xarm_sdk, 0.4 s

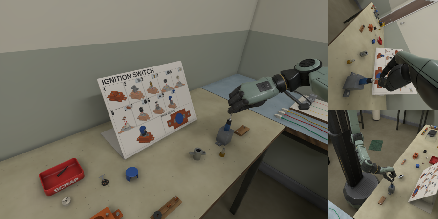R 584 -153 159, 55 -2 -84, 31 93 18, 0, tips 20 46 148, 22 68 150, 8 53 84, -13 50 74. Base. Camera 320 458 508, 63 -58 -52, -65 -76 7
arm.set_servo_cartesian([583.5, -152.9, 158.5, 168.1, 31.1, 155.3])
arm.set_gripper_position(0)
arm.move_thumb(19.8, 45.7, 148.4)
arm.move_index(22.3, 67.7, 149.8)
arm.move_middle(8.3, 52.5, 83.7)
arm.move_ring(-13.4, 49.5, 74.0)
base.move(0.0, 0.0, 0.0)

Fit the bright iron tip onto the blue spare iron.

arm.set_servo_cartesian([582.7, -152.3, 149.3, 168.2, 31.1, 155.3])
arm.move_thumb(20.3, 48.7, 147.5)
arm.move_index(22.6, 65.1, 149.0)
arm.move_middle(8.3, 52.5, 83.6)
arm.move_ring(-13.4, 49.5, 73.9)
